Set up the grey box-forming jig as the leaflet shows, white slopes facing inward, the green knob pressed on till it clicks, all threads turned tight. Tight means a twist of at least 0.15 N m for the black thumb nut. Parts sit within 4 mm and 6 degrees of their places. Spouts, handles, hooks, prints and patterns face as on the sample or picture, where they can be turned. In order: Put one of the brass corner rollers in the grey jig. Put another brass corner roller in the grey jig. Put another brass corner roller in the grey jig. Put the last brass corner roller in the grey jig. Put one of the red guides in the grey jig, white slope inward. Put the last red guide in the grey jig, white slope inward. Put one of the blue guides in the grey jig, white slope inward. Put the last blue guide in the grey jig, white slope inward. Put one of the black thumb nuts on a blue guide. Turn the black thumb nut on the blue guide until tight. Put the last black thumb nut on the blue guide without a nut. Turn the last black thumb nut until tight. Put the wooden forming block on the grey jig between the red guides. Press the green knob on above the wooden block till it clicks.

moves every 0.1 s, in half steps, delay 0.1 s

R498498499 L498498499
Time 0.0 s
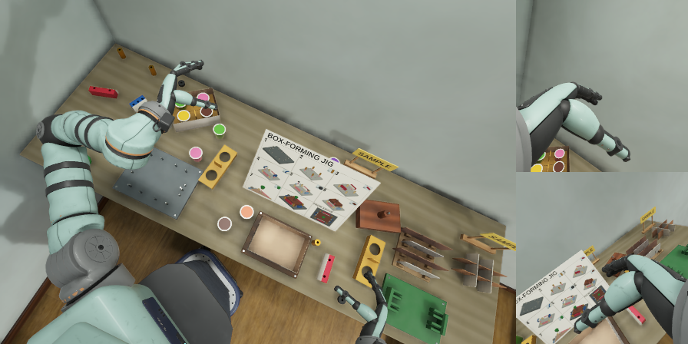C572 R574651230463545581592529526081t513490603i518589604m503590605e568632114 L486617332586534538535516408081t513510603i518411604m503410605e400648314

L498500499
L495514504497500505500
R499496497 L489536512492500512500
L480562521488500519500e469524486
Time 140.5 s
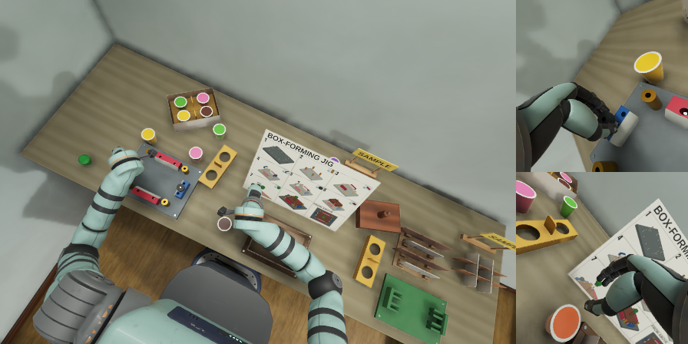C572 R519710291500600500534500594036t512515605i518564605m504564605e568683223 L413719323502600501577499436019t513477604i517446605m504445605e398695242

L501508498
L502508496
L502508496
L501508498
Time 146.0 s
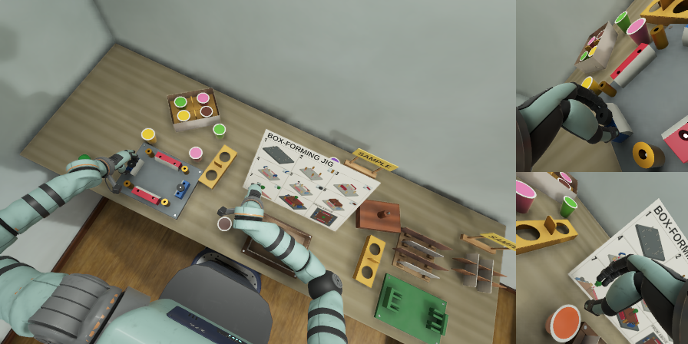C572 R519710291500600500534500594036t512515605i518564605m504564605e568683223 L416723320501600502464502407033t513483605i517438605m503437605e366657241

L513494523500484500500
L476496528500484500500
L449498521500484500500
L448496500500484500500
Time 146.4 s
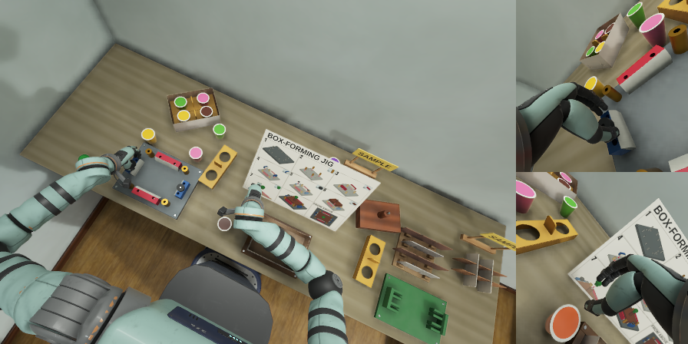C572 R519710291500600500534500594036t512515605i518564605m504564605e568683223 L412723325501600501476501403036t515487605i517439605m503438605e367659242

L460498482500482500500
L499498472500482500500
L535496471502484501500
L555496486502484501500
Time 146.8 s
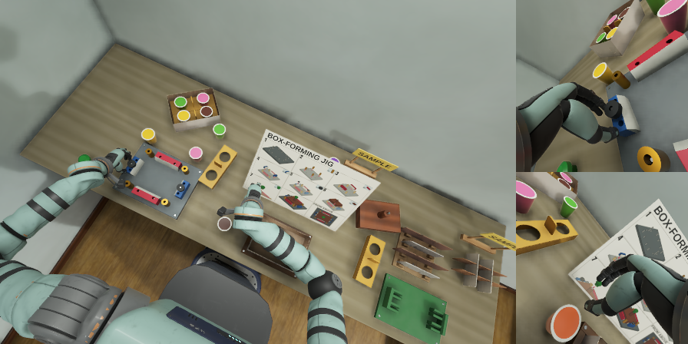C572 R519710291500600500534500594036t512515605i518564605m504564605e568683223 L411723320501600502489502401034t513483605i517435605m503439605e367663237

L559496504500484500500
L534496517497484501500
L499496524500484500500
L463496515500484500500
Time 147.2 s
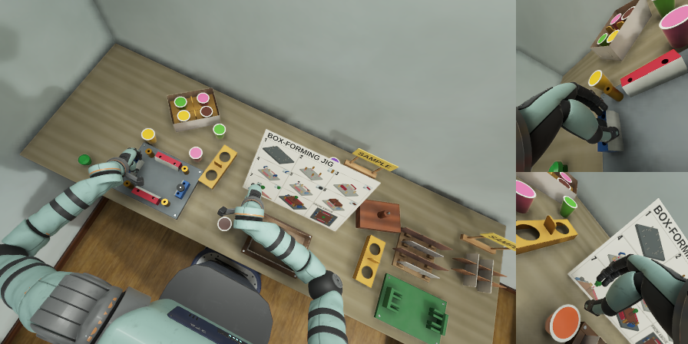C572 R519710291500600500534500594036t512515605i518564605m504564605e568683223 L417723324500600501502501400032t513483605i517438605m503438605e372670241

L441496501500484500500
L450496483500484500500
L473496470500482500500
L514498473501482503500
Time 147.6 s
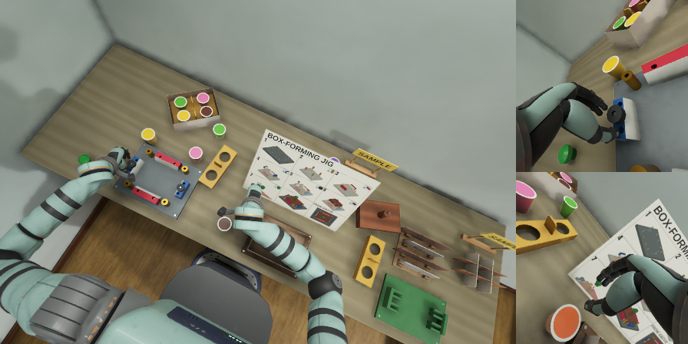C572 R519710291500600500534500594036t512515605i518564605m504564605e568683223 L408723321501600501515501401032t513483605i517439605m503438605e370669236

L548498486501484503500
L557496507500484500500
L551496524498484499500
L520496526500484500500
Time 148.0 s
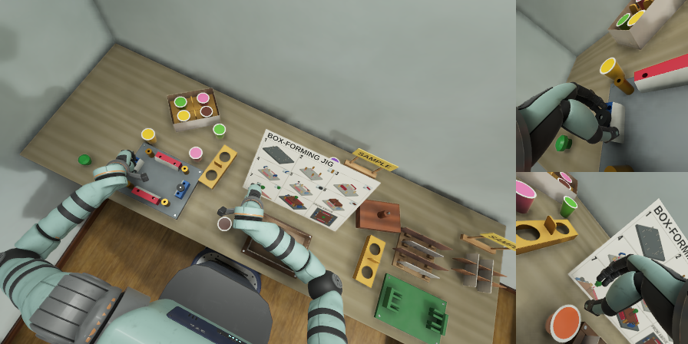C572 R519710291500600500534500594036t512515605i518564605m504564605e568683223 L418723323500600501527501404033t513483605i517438605m503437606e378678241

L484496519500484500500
L455494499500484500500
L444496478500484500500
L462496465500484500500
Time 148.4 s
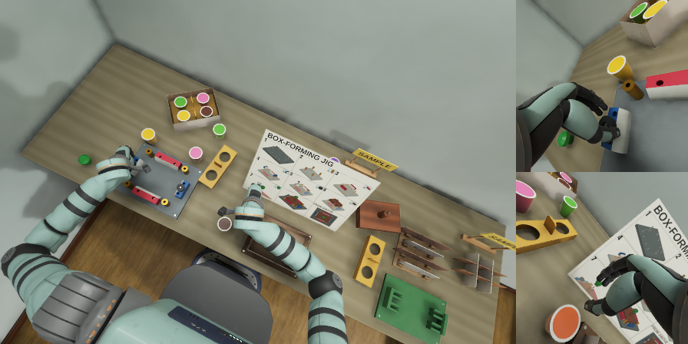C572 R519710291500600500534500594036t512515605i518564605m504564605e568683223 L410723323500600500539500408034t514485605i517439605m503438605e377678239

L492496464500482500500
L526496484500482500500
L551498506499484502500
L549498528499484502500
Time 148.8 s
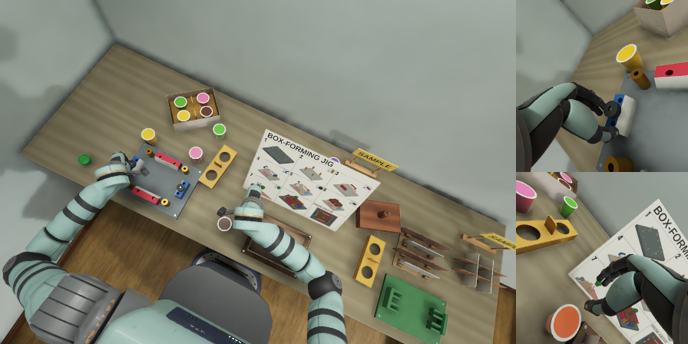C572 R519710291500600500534500594036t512515605i518564605m504564605e568683223 L413723320500600500551500414034t513483605i517434605m503438605e382683239

L536498539500484500500i501505500
L504496527500484500500
L472494506500484500500
L455496479500484500500
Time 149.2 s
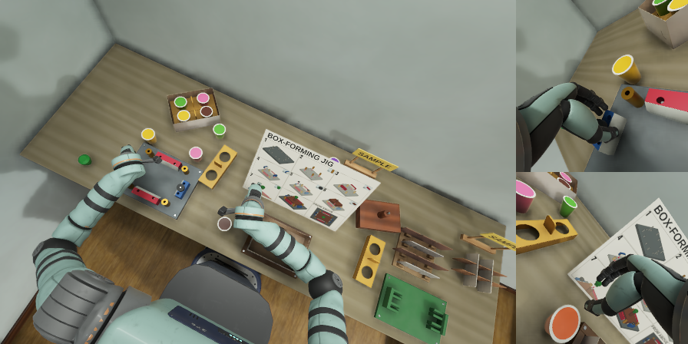C572 R519710291500600500534500594036t512515605i518564605m504564605e568683223 L415723326500600500562500421032t513483605i518439605m503438605e388687244

L455496456502484501500e482496461
L477496457502482501500i500499500e494504468
L508496468500482500500
L535498498500484500500
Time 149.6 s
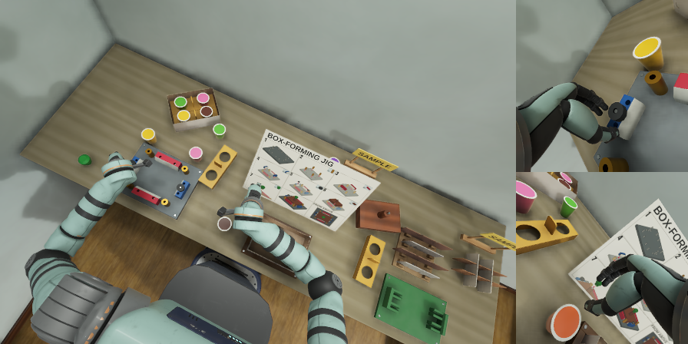C572 R519710291500600500534500594036t512515605i518564605m504564605e568683223 L410723318500600500571500430032t513483605i518439605m503438605e388689238

L549498528499484502500
L539496543i500501500
L519496541500498500500i500505500
L493498510i500502500m501504499
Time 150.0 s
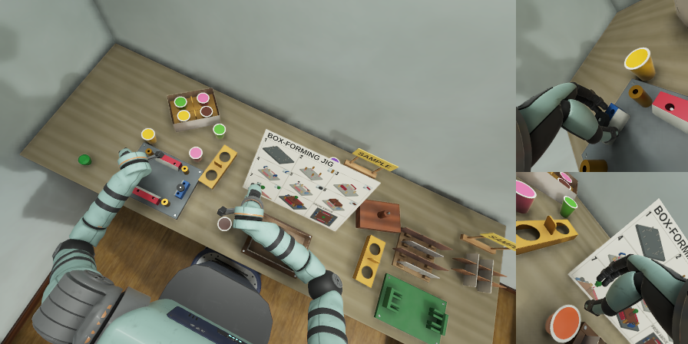C572 R519710291500600500534500594036t512515605i518564605m504564605e568683223 L417723326500600500577500436033t513483605i518438606m503437606e398693247

L475500474e472490476
L477498470
hold
hold
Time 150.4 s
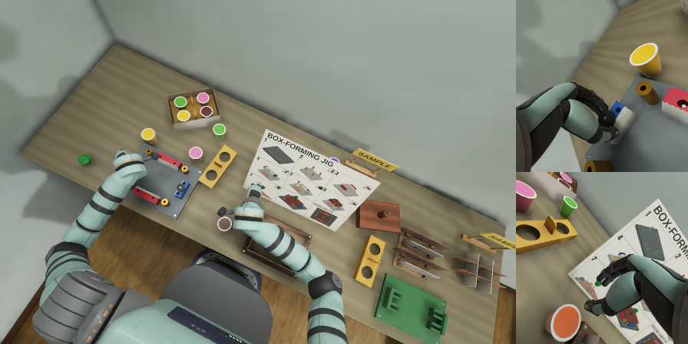C572 R519710291500600500534500594036t512515605i518564605m504564605e568683223 L413723322500600500576500435031t513483605i518439606m504439605e393692243

hold
hold
hold
L497496492
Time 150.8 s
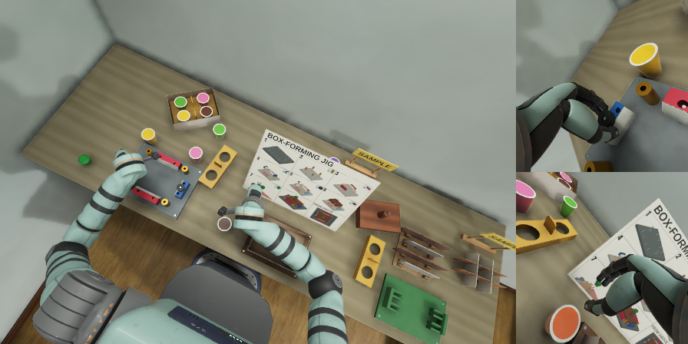C572 R519710291500600500534500594036t512515605i518564605m504564605e568683223 L413724323500600500576500435031t513483605i518439606m504439605e393692243

L485494477
L477492466
L501494480
L531496505
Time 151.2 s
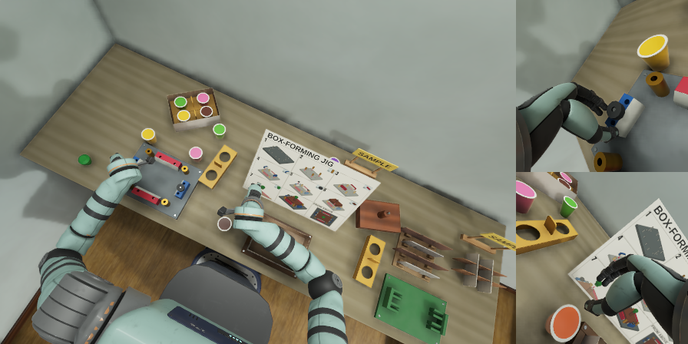C572 R519710291500600500534500594036t512515605i518564605m504564605e568683223 L411723318500600500576500435031t513483605i518439606m504439605e392692239

L540496532e532510543
L536496548e529502553
L512498538i500505499m500501500e510494537
L485496517i500501500m500503500e489488512
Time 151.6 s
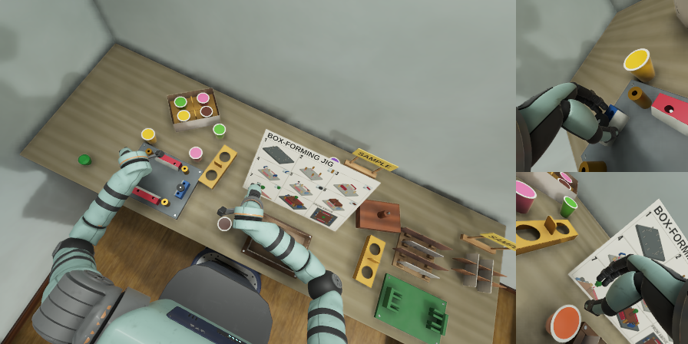C572 R519710291500600500534500594036t512515605i518564605m504564605e568683223 L416723326500600500577500436032t513483605i518439605m504438605e397693247

L464494483m500501500e472486481
L457494457e464488457
L474496450e473494457
L496496460
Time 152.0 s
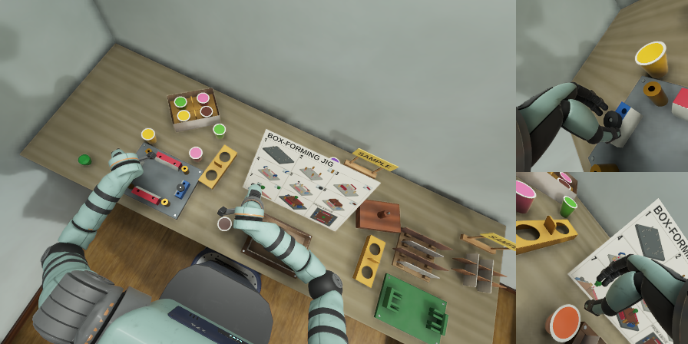C572 R519710291500600500534500594036t512515605i518564605m504564605e568683223 L409723320500600500576500435032t513484605i518439606m503439605e390691240

L526498489
L544498519
L540498541
L528496546i500505499
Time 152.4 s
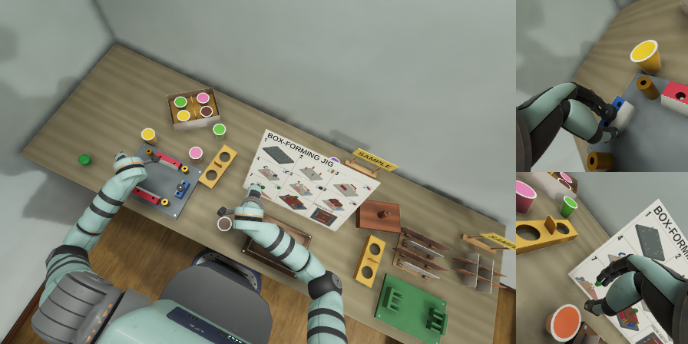C572 R519710291500600500534500594036t512515605i518564605m504564605e568683223 L415723323499600500577500436034t513483605i518436606m503436606e396693244

L500496530e501490528
L471496503e475482501
L458494472e464486470
L462494451i500499500e466490453
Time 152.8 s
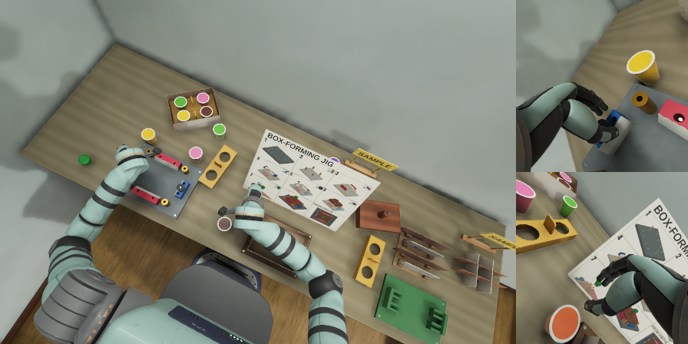C572 R519710291500600500534500594036t512515605i518564605m504564605e568683223 L412723324500600500576500435033t515484605i518439605m503439605e393691244

L484496453
L509498469
L534498500
L545496530
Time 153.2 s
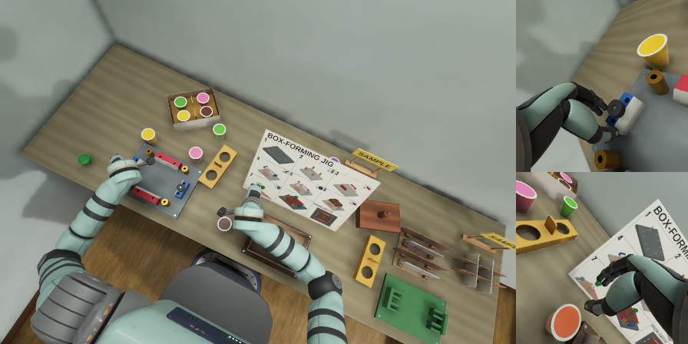C572 R519710291500600500534500594036t512515605i518564605m504564605e568683223 L412723319500600500576500436033t513483605i517437605m503439605e393692240

L535496545
L519498541i501506500e514496543
L494498508i501503500e489490508
L475498474i500501500e475492474
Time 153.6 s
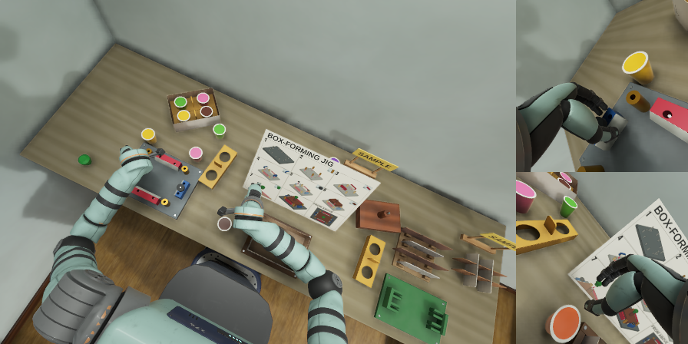C572 R519711292500600500534500594036t512515605i518564605m504564605e568683223 L416724326500600500576500436031t513483605i518439605m503439605e396693247

L479496471e479494476
hold
L499498497
hold
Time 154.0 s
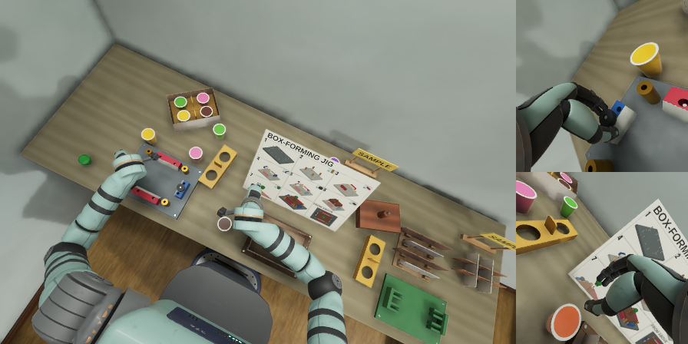C572 R519710291500600500534500594036t512515605i518564605m504564605e568683223 L413723322500600500576500435031t513483605i518439605m503439605e393692243

Lt500497500i500503500m500503500
Lt500495500i500505500m500505500
Lt500495500m500505500
Lt500495500i500501500m500505500
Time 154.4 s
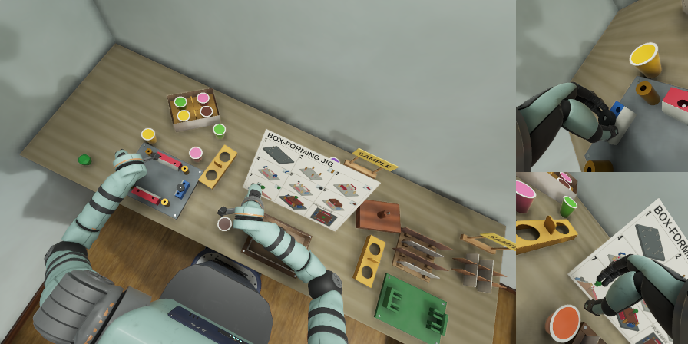C572 R519710291500600500534500594036t512515605i518564605m504564605e568683223 L413724322500600500576500435024t513479605i518442606m503442605e393692243

Lt500496500m500501500
Lt500496499i500504499m500502499
Lt501486496i500512497m500505498
Lt502477491i499518494m500509496
L501496498500504500500t503475490i499518494m500509496
L501496498500528500500t502478492
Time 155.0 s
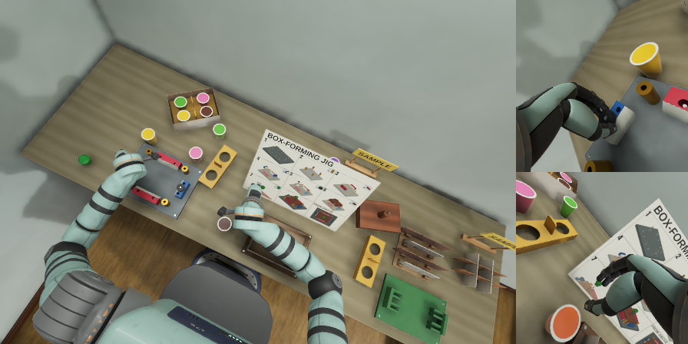C572 R519710291500600500534500594036t512515605i518564605m504564605e568683223 L413724322500600500576500435019t513476604i517443605m503445605e393692243

L501496498500554500500t501483494i500514496m501506498
L501496498501566498500t501480493i500516495m501506498
L501496498501570498500t499477492i500517495m501507498
L501496498500570500500t498475490i499517494m501509497
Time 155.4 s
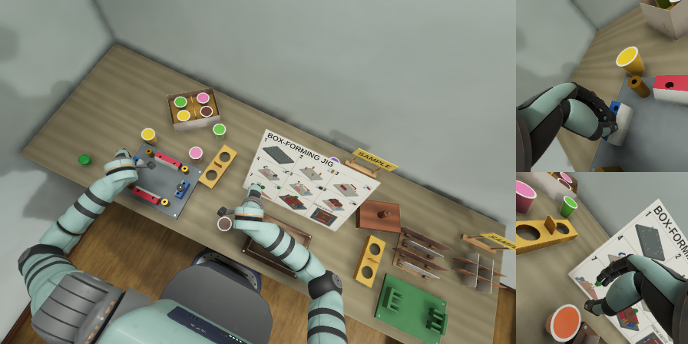C572 R519710291500600500534500594036t512515605i518564605m504564605e568683223 L413724322500600500545500411018t517475604i518445605m503445605e378679240

L500496496500570500500
L499496497501570498500t495476490
L501496498501570498500i500517494
L502496496500570500500
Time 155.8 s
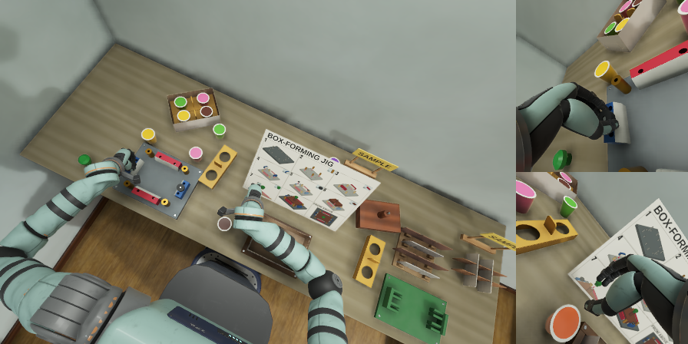C572 R519710291500600500534500594036t512515605i518564605m504564605e568683223 L413724322500600500494500400016t519474604i517445605m503446605e369664240

L502496496500566500500t492477490
L501496498500548500500
L499494497500532500500t489479491m502509496
L496494500500526500500i498511496m501510496
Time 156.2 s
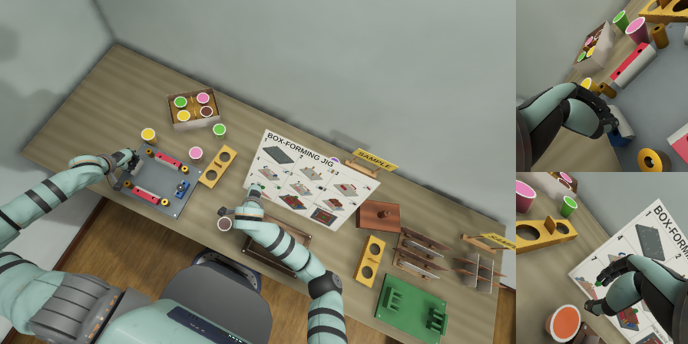C572 R519710291500600500534500594036t512515605i518564605m504564605e568683223 L414724322500600500454500411013t520472603i519449604m503445605e366650246

L493496501500524500500e501462528
L493494501500522500500
L493494501500526500500t488481491m501510496
L492496503499542502500t496480492i499513495m501508497
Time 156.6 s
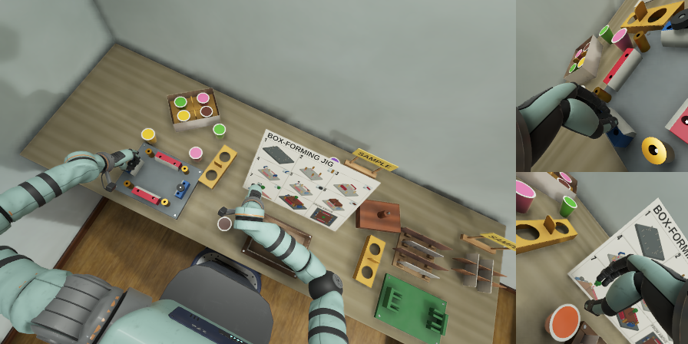C572 R519710291500600500534500594036t512515605i518564605m504564605e568683223 L414724322500600500439500421011t520471603i518448604m503445605e366644250

L494496503499556502500
L495494502501540498500
L496494500501516498500
Lt491485493i500517494m501510497
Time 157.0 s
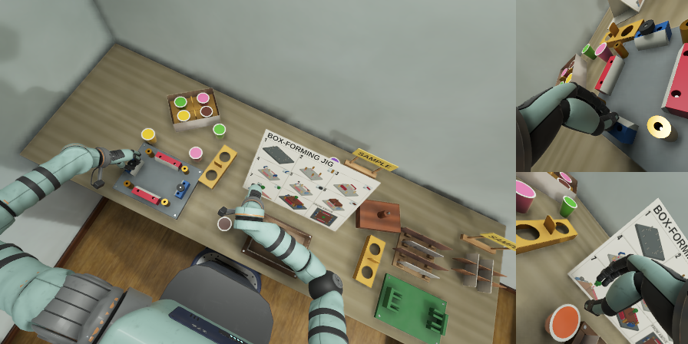C572 R519710291500600500534500594036t512515605i518564605m504564605e568683223 L414724322500600500419501442003t526463601i517447605m503447605e367649250

hold
L499496497500500500500
hold
hold
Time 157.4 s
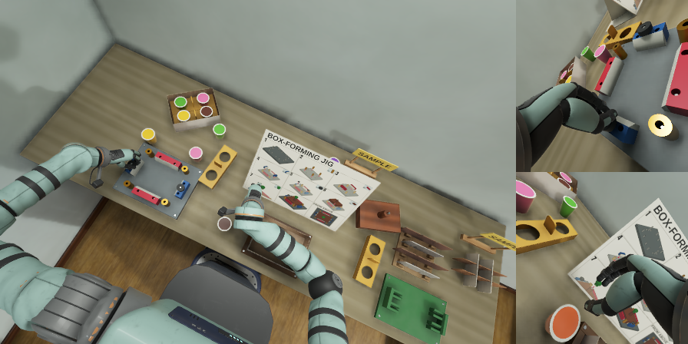C572 R519710291500600500534500594036t512515605i518564605m504564605e568683223 L414724322500600501418501443001t526462600i519450605m503448605e367649250

hold
Lt493488495
Lt493493497i498510496m500506497
Lt491507502i499499499m500498499
Lt490519504i499490500m500491499
Lt489522504i500489500m500490500
Lt488524504i499489501m501491500
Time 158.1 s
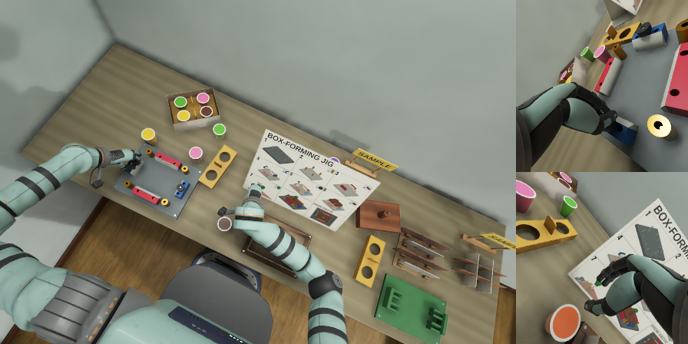C572 R519710291500600500534500594036t512515605i518564605m504564605e568683223 L414723322500600501418501443009t525465601i518445605m503443605e367649250

Lt486526504i500495501m501496501
Lt484528503m501500500
Lt482529502i500501500m500501500
Lt491508500
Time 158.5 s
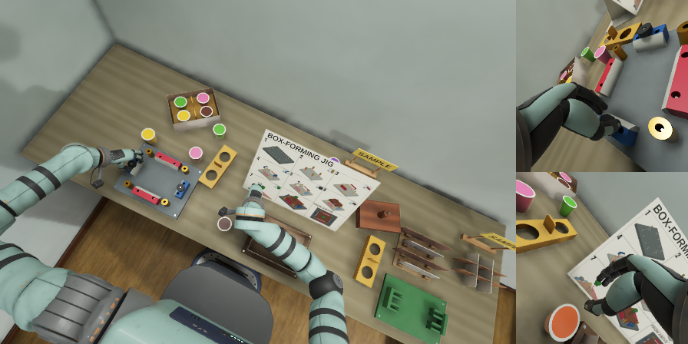C572 R519710291500600500534500594036t512515605i518564605m504564605e568683223 L413723322500600501418500442039t513489605i518437606m504437605e367649250

L504496497500498500500t500493500
L504496497499476502500t504489500
L501496498499450502500t504491500
L502494496500440500500e495464502
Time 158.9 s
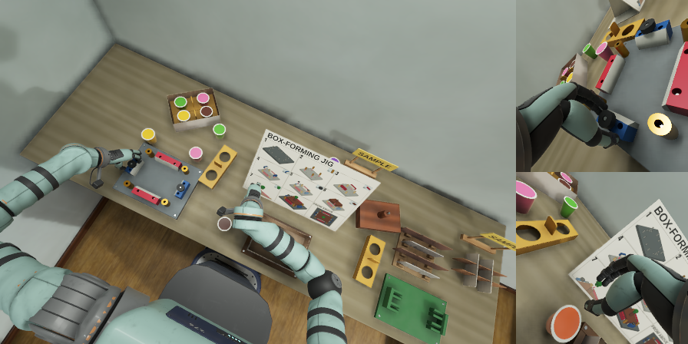C572 R519710291500600500534500594036t512515605i518564605m504564605e568683223 L413724322499600500427499432037t511487605i518438605m504438605e366643252

L503496495499438497500
L502496496501436498500t501499500e498576452
L498496499502432501500
L497494501502448501500
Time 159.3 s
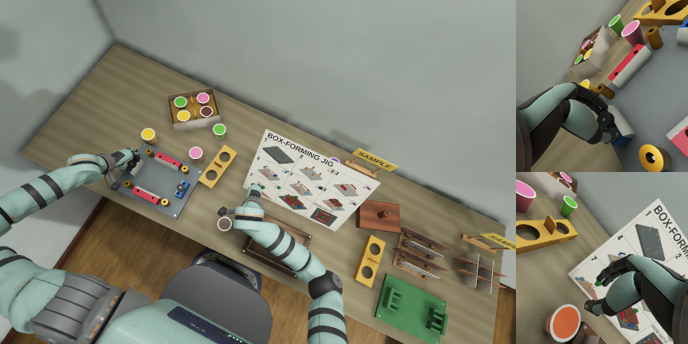C572 R519710291500600500534500594036t512515605i518564605m504564605e568683223 L413724322501600499466499406034t512484605i518438605m503438605e366654243

L500494500502476501500
hold
hold
Li500501500
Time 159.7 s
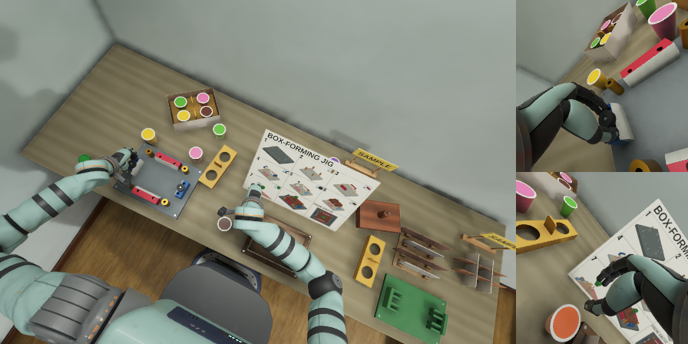C572 R519710291500600500534500594036t512515605i518564605m504564605e568683223 L413723322500600500482500402033t513484604i518438605m503438605e367658242

Lt500495500i500505500m500505500
Li500506500
Lt500495500i500506500m500505500
Lt500496500i500506500m500505500
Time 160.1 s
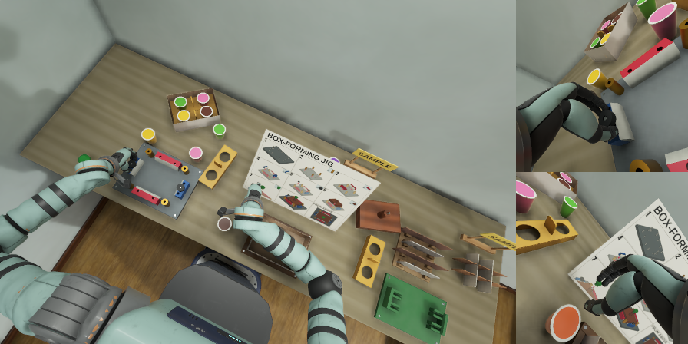C572 R519710291500600500534500594036t512515605i518564605m504564605e568683223 L413723322500600500482500402025t513480605i518442606m504442605e367658242

Lt500496500i500501500m500505500
Lt500499500i500502500m500501500
Lt501487497i500510497m500503499
Lt502476492i499517494m500507497
Lt502477492
Lt503476492i499518494m500508497
L501496498500518500500t503476491
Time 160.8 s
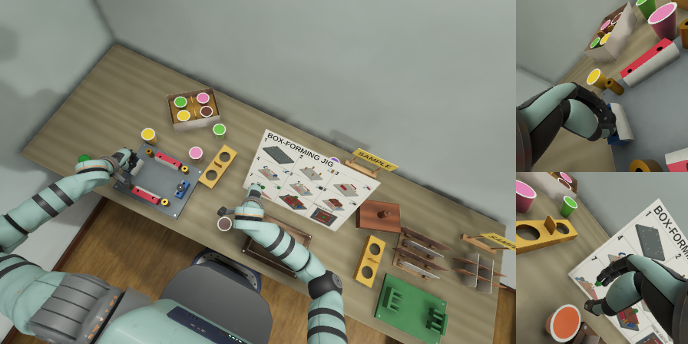C572 R519710291500600500534500594036t512515605i518564605m504564605e568683223 L413724322500600500482500402019t512477604i518445606m503445605e367658242

L502498496500546500500i499519493m501508497
L503498495500562500500t503474490i499520493m501508497
L503498495500564500500t502471488i499522491m501509496
L501496498500554500500t500470487i498523491m501511496e508438545
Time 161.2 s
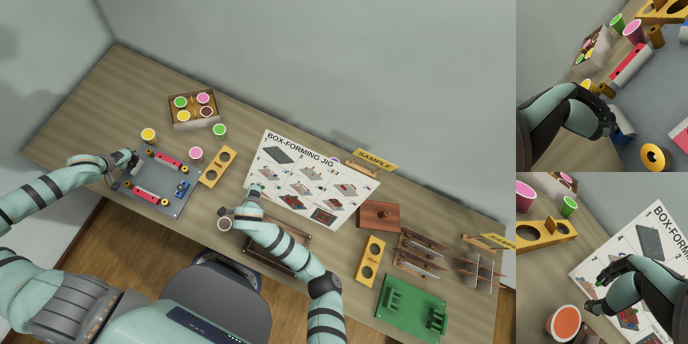C572 R519710291500600500534500594036t512515605i518564605m504564605e568683223 L413724322500600500445500417017t516475604i520448605m503445605e366641251

L497494501502538501500i497519491m501512495
L500496500500528500500t497471487
L501496498500524500500m501509496
L499496497500524500500
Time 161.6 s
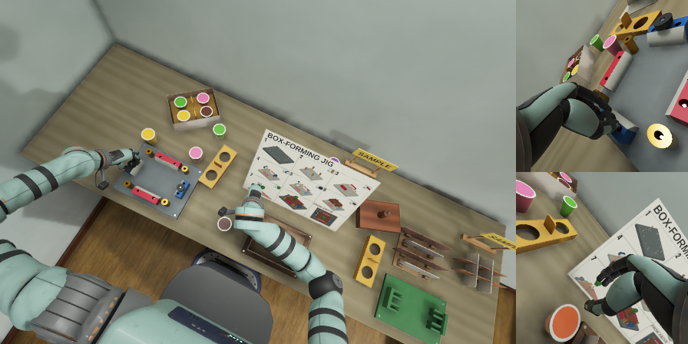C572 R519710291500600500534500594036t512515605i518564605m504564605e568683223 L413724322500600500427500432015t520475604i521448605m502447605e367642252

L501496498500524500500t494471487i495520491
L501494498500520500500
L501494498500512500500t491472487i498522491m502509496
L497496501
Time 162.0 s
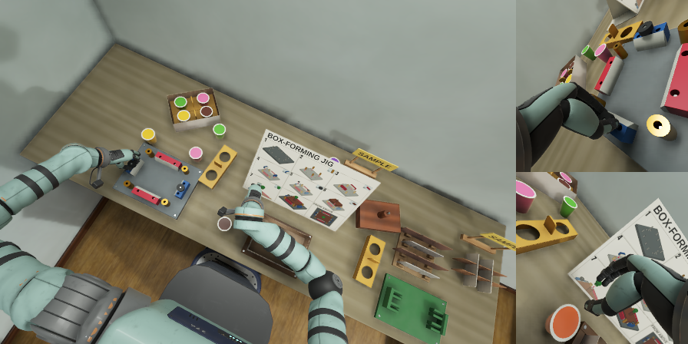C572 R519710291500600500534500594036t512515605i518564605m504564605e568683223 L413724322500600500418500442015t520474604i515447605m502447605e367646251

hold
Lt490472487i496517492
L501496498500500500500i494514493m501512495
hold
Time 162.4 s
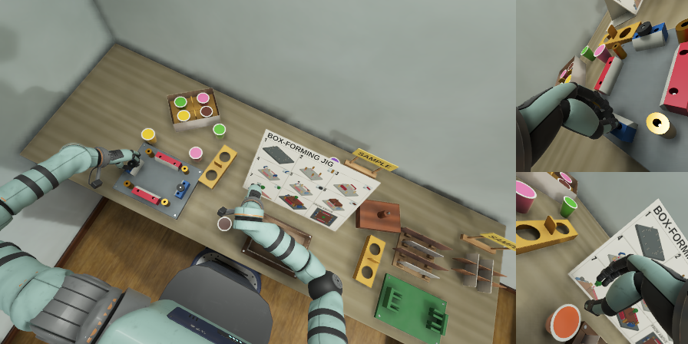C572 R519710291500600500534500594036t512515605i518564605m504564605e568683223 L413724322501600500419500442013t519473604i521451605m503445605e367646251

hold
Lt491473487m502513494
hold
Rt500499500i500501500m500501500 Lt495486495i498508497m501507497
L498496504t501500500i501500500m499501500
L495496504502500501500t500501500i500499500m499500500
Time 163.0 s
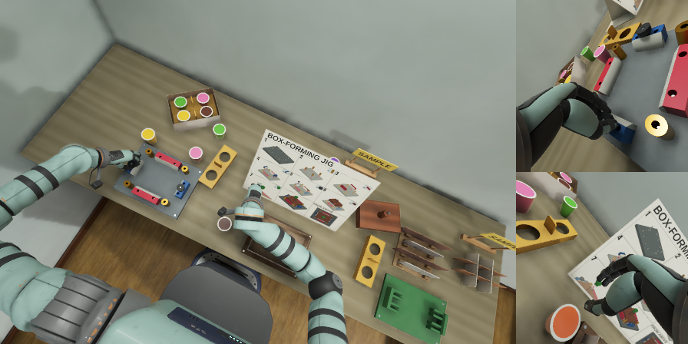C572 R519710291500600500534500594037t512515605i518564605m504564605e568683223 L414724321501600500419500442014t518474604i519450605m503444605e367647251

L495496504502498501500t499501500i500499500m500499500
Lt498501500i499498500m500498500
L499496502499498502500t498502500i499498500m500497500
R501492494 L500492500499496502500t496508500i499491500m500492500
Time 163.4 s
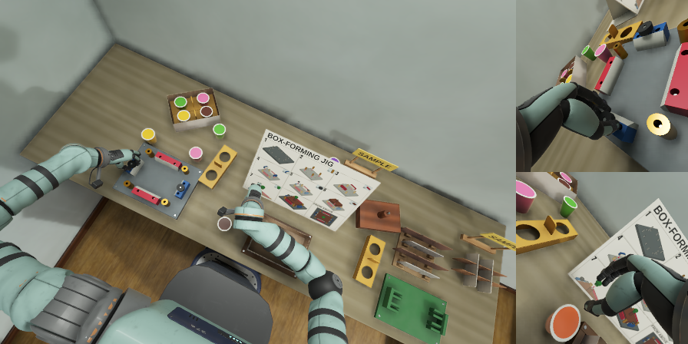C572 R519710291500600500534500594038t512515605i518565605m504565605e568683223 L413724322501600500419500441020t520477604i520445605m503443605e367646252

R503482486 L501488498500498500500t493514500i499486500m500489500
R515468472500498500500 L503480495500498500500t492514499i498487499m501493499
R531454457500496500500 L507468495498494499500t495507500i498494500m501497500
R550448451500496500500 L517460498496488498500t499501500i499499500
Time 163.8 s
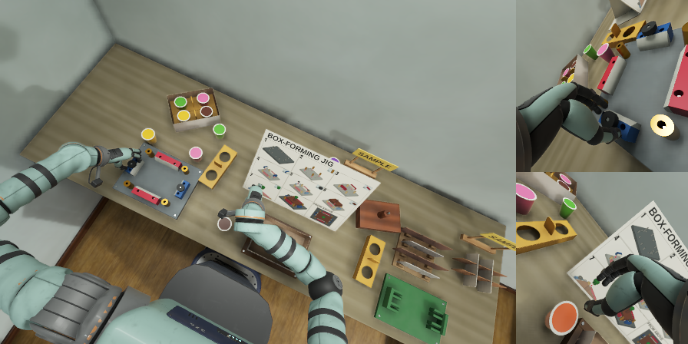C572 R521706287500600500533500594038t512515605i518565605m504565605e570685220 L413721323500600500421500439045t513490604i518432605m503433605e366642252

R570450453500496500500e551500468 L526458498496480495500t501498500
R585458458500496500500 L534462500496472495500t501498500i500501500
R597466465498494499500 L539472498494468495500
R602474472498494499500 L545478496495466493500
